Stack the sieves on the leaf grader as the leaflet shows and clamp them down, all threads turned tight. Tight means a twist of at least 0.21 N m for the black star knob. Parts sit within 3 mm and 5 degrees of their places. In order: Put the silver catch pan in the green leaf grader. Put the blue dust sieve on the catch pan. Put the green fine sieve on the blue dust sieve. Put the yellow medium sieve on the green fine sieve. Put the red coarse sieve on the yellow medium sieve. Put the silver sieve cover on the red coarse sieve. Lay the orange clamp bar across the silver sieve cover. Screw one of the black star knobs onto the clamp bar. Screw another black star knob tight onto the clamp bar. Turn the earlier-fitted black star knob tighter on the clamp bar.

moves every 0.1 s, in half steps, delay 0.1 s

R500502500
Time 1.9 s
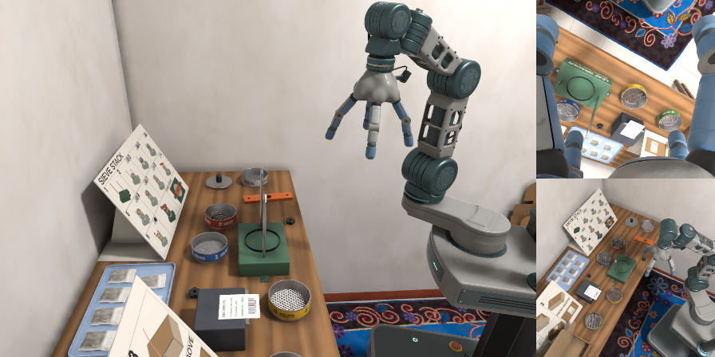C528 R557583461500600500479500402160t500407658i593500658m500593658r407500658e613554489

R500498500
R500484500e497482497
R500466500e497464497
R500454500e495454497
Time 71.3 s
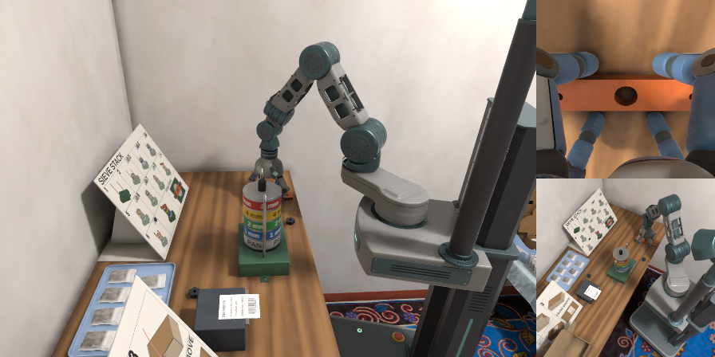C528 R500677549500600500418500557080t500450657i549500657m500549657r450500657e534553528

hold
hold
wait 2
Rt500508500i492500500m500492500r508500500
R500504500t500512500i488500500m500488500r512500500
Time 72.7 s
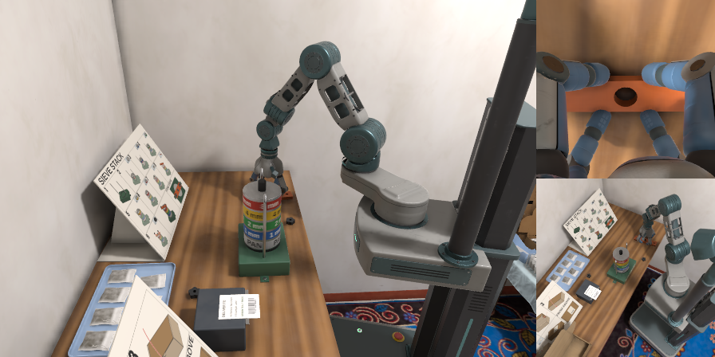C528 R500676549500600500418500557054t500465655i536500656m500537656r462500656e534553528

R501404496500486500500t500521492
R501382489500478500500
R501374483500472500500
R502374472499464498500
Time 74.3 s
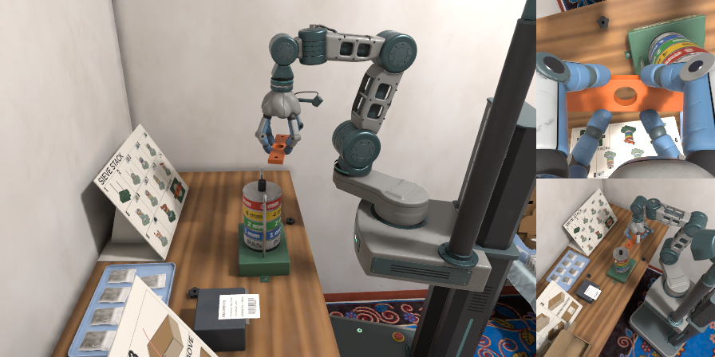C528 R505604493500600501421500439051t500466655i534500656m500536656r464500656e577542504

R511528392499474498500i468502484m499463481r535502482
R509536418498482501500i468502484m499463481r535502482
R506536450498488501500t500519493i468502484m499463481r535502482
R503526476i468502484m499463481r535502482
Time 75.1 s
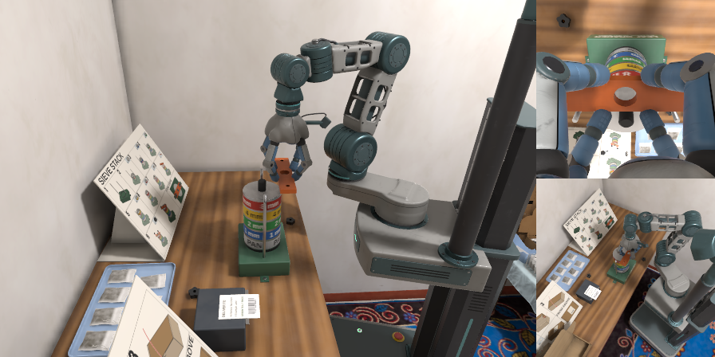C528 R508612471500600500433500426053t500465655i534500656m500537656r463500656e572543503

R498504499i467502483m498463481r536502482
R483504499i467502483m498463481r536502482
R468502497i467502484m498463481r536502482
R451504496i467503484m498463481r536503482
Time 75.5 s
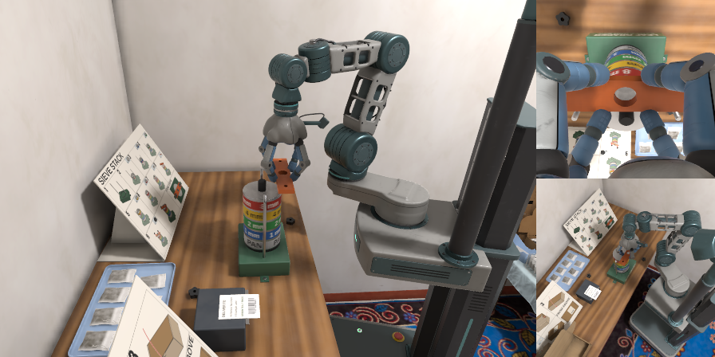C528 R505612471500600500433500426053t500465655i535500656m500537656r463500656e571542503

R443508496i467503483m498462481r536503482
R451510498i467503483m498462481r536503482
R466510498i467503483m498462481r536503482
R483506499i467503483m498462480r537503481
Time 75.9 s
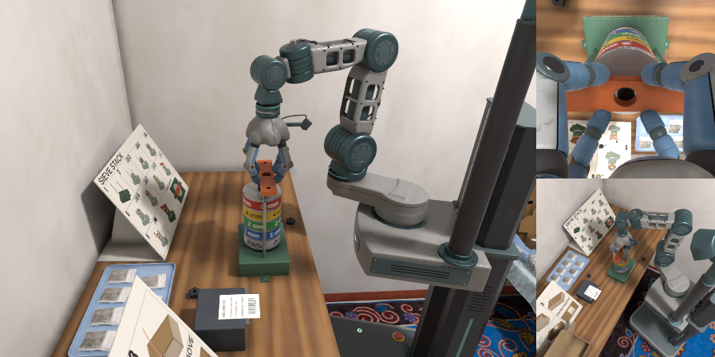C528 R495613470500600500433500426054t500465656i535500656m500538657r463500656e562540497

Ri467503483m498462480r537503481
Ri467503483m498462480r537503481
Ri467503483m498462480r537503481
Rt500520492i467503483m498462480r537503481
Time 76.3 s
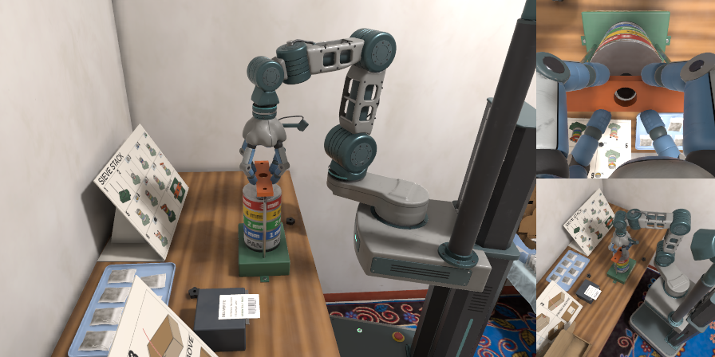C528 R494614470500600500433500426054t500464656i535500656m500538657r463500656e560540497

Ri467503483m498462480r537503481
R502504499i467503483m498462480r537503481
R502508499i467503483m498462480r537503481
R502510499i467503483m498462480r537503481
R500512500i467503483m498462480r537503481
R500514500i467503483m498462480r537503481
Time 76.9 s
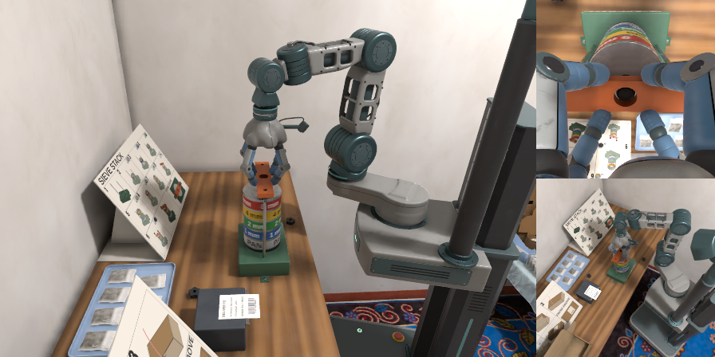C528 R494615470500600500433500426054t500464656i535500656m500538657r463500656e561540497

R502514501i467503483m498462480r537503481
R502512499i467503483m498462480r537503481
R500512500i467503483m498462480r537503481
R500512500i467503483m498462480r537503481
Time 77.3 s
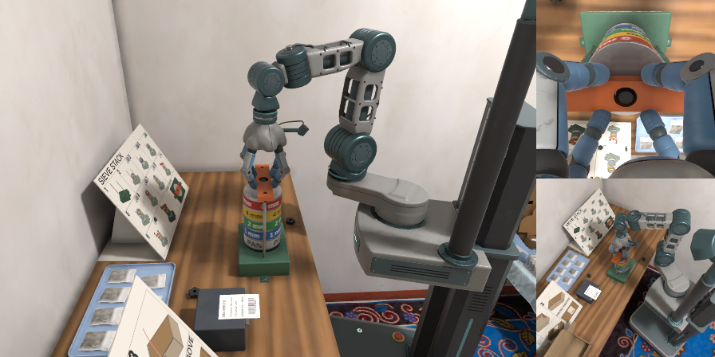C528 R494617470500600500433500426054t500464656i535500656m500538657r463500656e560540497

R501512502i467503483m498462480r537503481
R501512502i467503483m498462480r537503481
R500514500i467503483m498462480r537503481
R502512499t500519493i467503484m498462480r537503481
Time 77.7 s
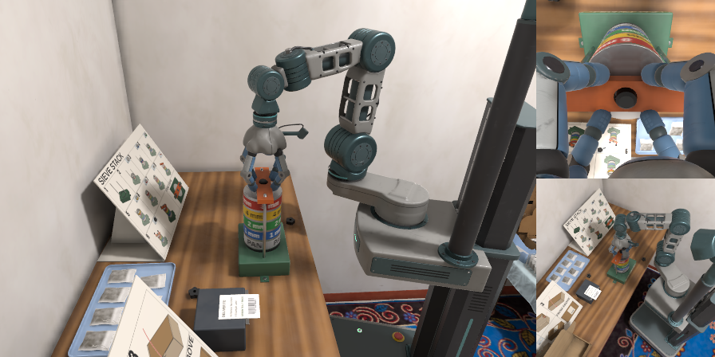C528 R494619470500600500433500426054t500464656i535500656m500538657r463500656e560540496

R502512499i467504484m498462480r537503481
R500514500i467504484m497462480r537503481
R500514500i467504484m497462480r537504482
R500500500i467504484m497462480r537504482
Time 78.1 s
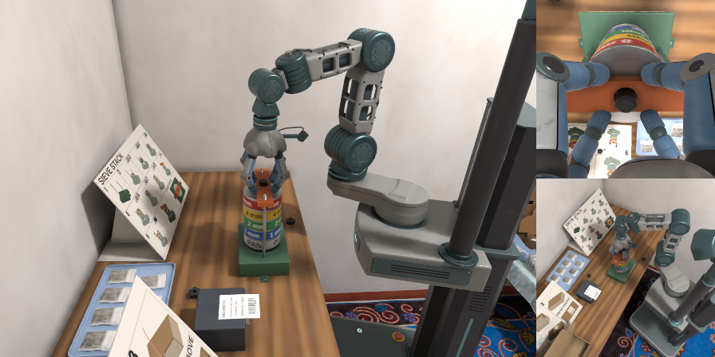C528 R494621470499600501433500426054t500464656i535500656m500538657r463500656e559540496

Ri467504484m497462480r536504482
Ri467504484m497462480r537504482
Ri467504484m497462480r537504482
Ri467504484m497462480r537504482
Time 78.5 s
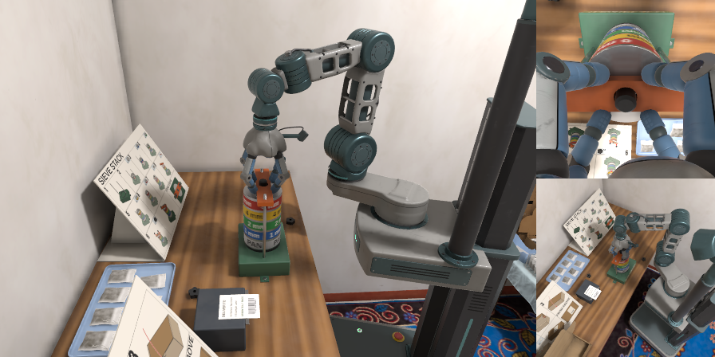C528 R494620470500600501433500426054t500464656i535500656m500538657r463500656e559540496

Ri467504484m497462480r537504482
Ri467504484m497462480r537504482
R498506501i467504484m497462480r537504482
R496508501i467504484m497462480r537504482
R498506499i467504484m497462480r537504482
R501502496i467504484m497462480r537504481
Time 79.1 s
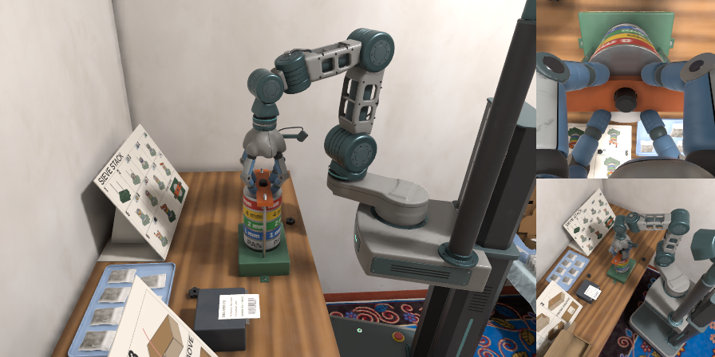C528 R494621470500600501433500426054t500464656i535500656m500538657r463500656e559540496

R503500495t500519493i467504484m497462480r537504481
R506502498i467504484m497462480r537504481
R506502500i467504484m497462480r537504481
R505502503i467504484m497462480r537504481
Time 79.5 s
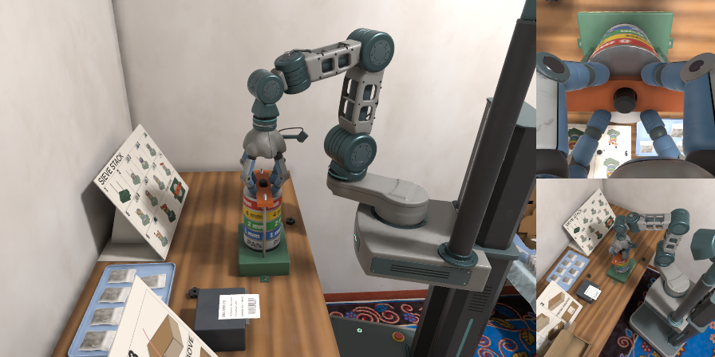C528 R494621470500600500433500426054t500464656i535500656m500537657r463500656e559540496

R504502505499500498500i467504484m497462480r537504481
R502502506t500518493i467504484m497462480r537504481
R499502504i467504483m497462479r537504481
Ri467504483m497462479r537504481
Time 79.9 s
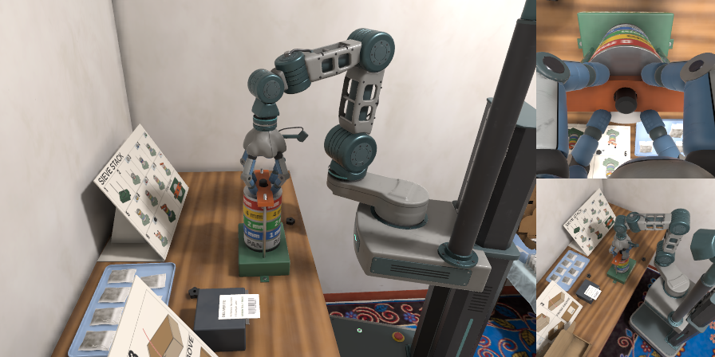C528 R494621471500600500433500426054t500464656i535500656m500538657r463500656e559540496

R500502500i467504483m497462479r537504481
R501502498i467504484m497462480r537504481
Ri468504484m497462480r537504481
Ri468504484m497462480r537504482
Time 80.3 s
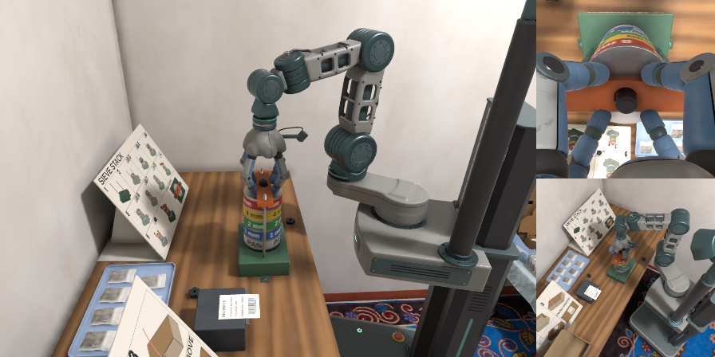C528 R494621470500600500433500426054t500464656i535500656m500537656r463500656e559540496

Ri468504484m497462480r537504482
Ri468504484m497462480r537504481
Ri468504484m497462480r537504481
R500504500i468505484m497462480r537504481
Ri468505484m497462480r537504481
R500506500t500518494i468505484m497461480r537504481
R500508500i468505484m497461480r537504481
